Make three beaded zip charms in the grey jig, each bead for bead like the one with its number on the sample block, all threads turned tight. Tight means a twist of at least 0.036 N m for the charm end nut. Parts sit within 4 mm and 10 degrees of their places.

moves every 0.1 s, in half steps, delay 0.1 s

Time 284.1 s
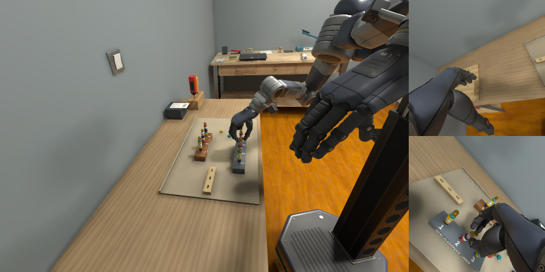C534 R527622423499600501401499485016t515531624i524562625m507563625r490540566l478539559e610598472 L545551314500600500599500516096t515512623i521394624m504394625r487393622l472396602e579526385

R502500503500396500500
R501498504499398498500e449418572
R498496504500398500500
R497494500500398500500
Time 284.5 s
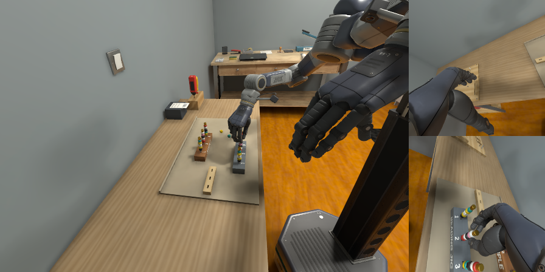C534 R527623424500600501440501420016t515531624i524562625m507563625r490540566l478539559e603581492 L545551315500600500599500516096t515512623i521394624m504394625r487393622l472396602e579526385

R496494498500398500500
R498496497498396501500
R499498496498396501500e400456471
R500498497500396500500
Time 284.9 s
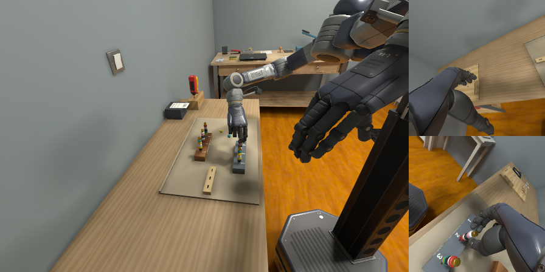C534 R527622424499600500515500401016t515531624i524562625m507563625r490540566l478539559e586572493 L545551314500600500599500516096t515512623i521394624m504394625r487393622l472396602e579526385

R500496497500396500500e402458447
R499498496500398500500
R500498497501398502500e422464433
R502498496501398502500
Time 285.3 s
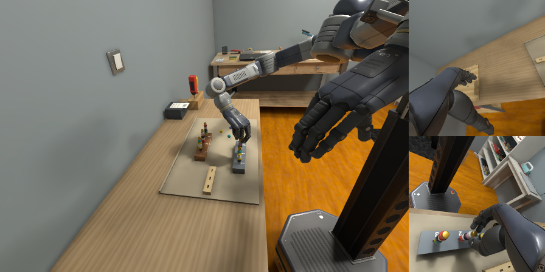C534 R526622424499600500581500441016t515531624i524562625m507563625r490540566l478539559e565562482 L545551314500600500599500516096t515512623i521394624m504394625r487393622l472396602e579526385

R502498496503398500500e441464432
R503500498503402500500t500504500i499495500m500496500
R503498498500414500500e464460454
R503498498500448500500t500504500i500495500m500495500
